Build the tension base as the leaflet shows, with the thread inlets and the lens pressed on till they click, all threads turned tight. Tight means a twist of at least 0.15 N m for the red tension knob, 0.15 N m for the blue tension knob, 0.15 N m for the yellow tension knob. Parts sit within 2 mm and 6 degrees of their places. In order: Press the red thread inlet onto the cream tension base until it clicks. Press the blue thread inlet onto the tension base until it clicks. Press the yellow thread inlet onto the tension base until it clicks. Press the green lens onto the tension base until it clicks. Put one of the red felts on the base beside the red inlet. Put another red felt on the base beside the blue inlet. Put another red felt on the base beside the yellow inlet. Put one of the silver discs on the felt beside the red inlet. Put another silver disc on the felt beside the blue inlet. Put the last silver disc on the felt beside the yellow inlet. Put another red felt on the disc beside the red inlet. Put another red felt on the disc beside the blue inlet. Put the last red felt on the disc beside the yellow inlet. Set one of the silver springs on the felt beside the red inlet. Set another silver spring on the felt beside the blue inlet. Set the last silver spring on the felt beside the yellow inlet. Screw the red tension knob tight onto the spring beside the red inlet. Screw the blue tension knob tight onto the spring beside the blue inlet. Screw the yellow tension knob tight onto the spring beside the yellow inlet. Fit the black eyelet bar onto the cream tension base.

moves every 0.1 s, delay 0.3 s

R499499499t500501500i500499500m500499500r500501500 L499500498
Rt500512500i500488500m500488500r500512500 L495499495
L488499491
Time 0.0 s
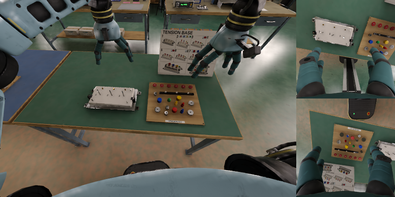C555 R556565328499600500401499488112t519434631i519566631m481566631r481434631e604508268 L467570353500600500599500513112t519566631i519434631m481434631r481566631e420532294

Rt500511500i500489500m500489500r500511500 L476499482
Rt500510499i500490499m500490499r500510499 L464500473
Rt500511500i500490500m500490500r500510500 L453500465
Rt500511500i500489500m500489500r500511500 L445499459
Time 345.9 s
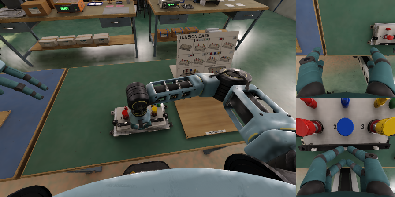C555 R492625303500600500599500514006t518489630i519511631m481507629r481494629e568570313 L401569305500600500599500512112t519566631i519434631m481434631r481566631e374547242

hold
hold
R502500499t500504499i500492496
R503500499
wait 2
Ri500494497
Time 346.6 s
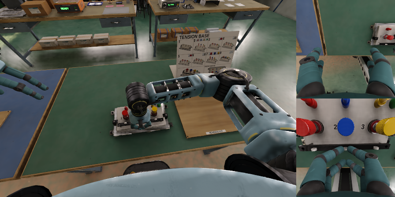C555 R492625303500600500599500514006t518489630i519511631m481507629r481494629e569570313 L401569305500600500599500513112t519566631i519434631m481434631r481566631e374547242

hold
hold
hold
hold
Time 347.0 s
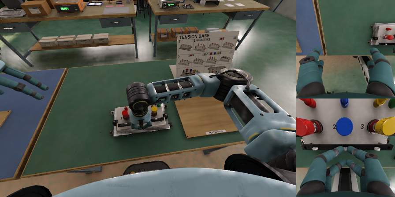C555 R493625302500600500599500514006t518488631i519511630m481507629r481494629e569570313 L401569305500600500599500513112t519566631i519434631m481434631r481566631e374547242

hold
hold
R501499500500500502500
R501499500500501504500
R501499500500501504500
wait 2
R501500499
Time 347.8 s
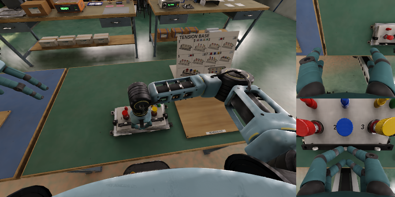C555 R493625303497600500599503513006t518489631i519511630m481507629r481494629e570570313 L401569305500600500599500513112t519566631i519434631m481434631r481566631e374547242

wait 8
Ri500494498
hold
R501500499
R501501499
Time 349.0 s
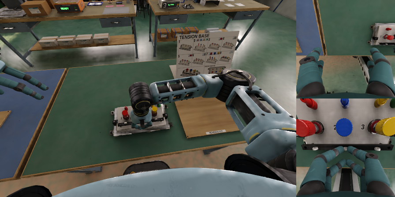C555 R493625303496600500599504513006t518489631i519511630m481507629r481494629e571570313 L401569305500600500599500513112t519566631i519434631m481434631r481566631e374547242

R501503499500500501500
R501504499
R501505499
R501506499
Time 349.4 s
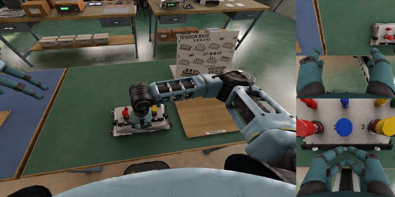C555 R493625303496600500599504513006t518489631i519511630m481507629r481494629e571570313 L401569305500600500599500513112t519566631i519434631m481434631r481566631e374547242

R501508499
R501510499
R501509499
R501506499
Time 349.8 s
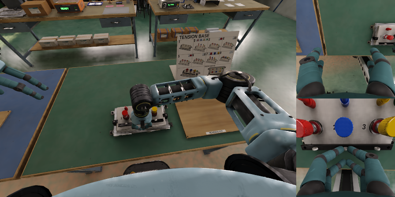C555 R493628303495600500599505513006t518489631i519511630m481507629r481494629e572571313 L401569305500600500599500513112t519566631i519434631m481434631r481566631e374547242

hold
hold
hold
R501497499i500495499
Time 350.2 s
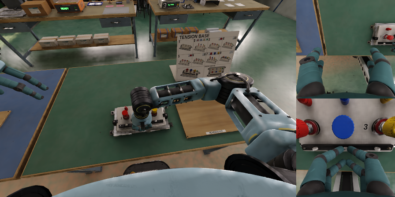C555 R493631303495600500599505513006t518489631i519511630m481507629r481494629e572573312 L401569305500600500599500513112t519566631i519434631m481434631r481566631e374547242

R501496499t500501500i500498500m500499500r500501500
Rt500499500i500501500m500501500r500499500
Rt500497500i500503500m500503500r500497500
Rt500495500i500505500m500505500r500495500
Rt500493500i500507500m500509501r500491501
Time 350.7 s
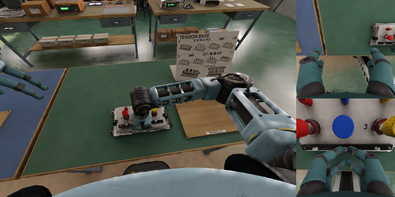C555 R493630303495600500599505513007t518488631i519512631m481507630r481494630e572573312 L401569305500600500599500513112t519566631i519434631m481434631r481566631e374547242

Rt500495500i500505500m500509501r500491501
Rr500493501
R501499499r500495501
hold
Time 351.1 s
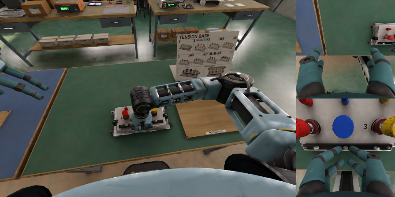C555 R493630303495600500599505513018t518482631i519517631m481513630r481487630e572572312 L401569305500600500599500513112t519566631i519434631m481434631r481566631e374547242

Rm500501500
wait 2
R502490500
R502478500
R504459500
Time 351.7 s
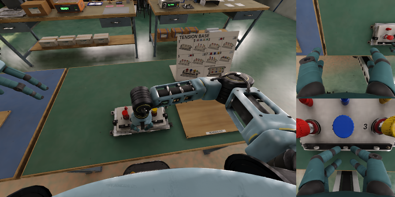C555 R493630303495600500599505513022t518481631i519519631m481519631r481481631e572572312 L401569305500600500599500513112t519566631i519434631m481434631r481566631e374547242

R509445502
R526442508500500499500
R545448515500500498500
R561461521
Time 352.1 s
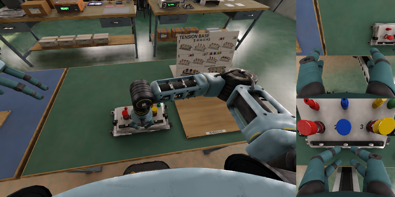C555 R493620303495600500599505513022t518481631i519519631m481519631r481481631e572569313 L401569305500600500599500513112t519566631i519434631m481434631r481566631e374547242

R570474524500500497500
R571484525
R566489523499500496500
R552493518
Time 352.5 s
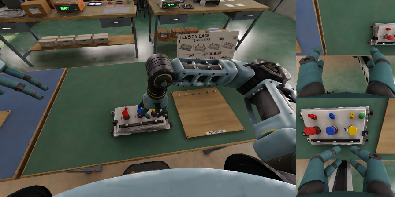C555 R509603308496600500599504513022t518481631i519519631m481519631r481481631e584561311 L401569305500600500599500513112t519566631i519434631m481434631r481566631e374547242

R538495512
R521498507
R510499503
hold
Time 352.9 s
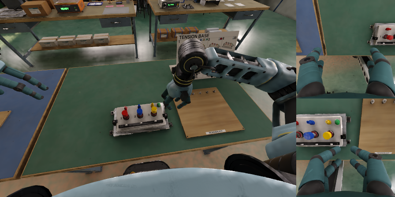C555 R530600316499600500599501513022t518481631i519519631m481519631r481481631e603558300 L401569305500600500599500513112t519566631i519434631m481434631r481566631e374547242

hold
hold
hold
hold
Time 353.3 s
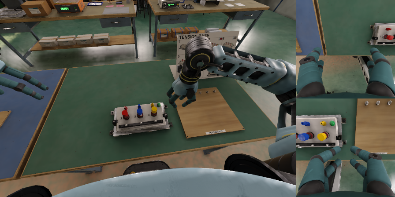C555 R534599318500600499599500513022t518481631i519519631m481519631r481481631e606558297 L401569305500600500599500513112t519566631i519434631m481434631r481566631e374547242

hold
hold
hold
hold
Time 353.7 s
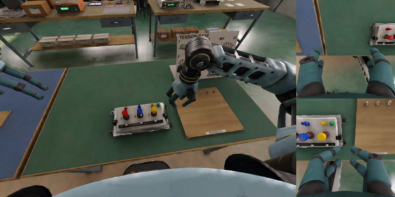C555 R534599318500600500599500513022t518481631i519519631m481519631r481481631e606558297 L401569305500600500599500513112t519566631i519434631m481434631r481566631e374547242

hold
hold
hold
hold
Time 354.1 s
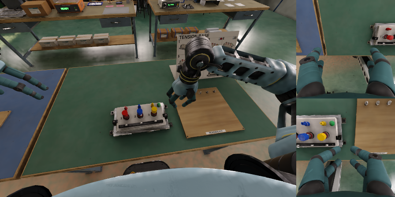C555 R534599318500600500599500513022t518481631i519519631m481519631r481481631e606558297 L401569305500600500599500513112t519566631i519434631m481434631r481566631e374547242

done
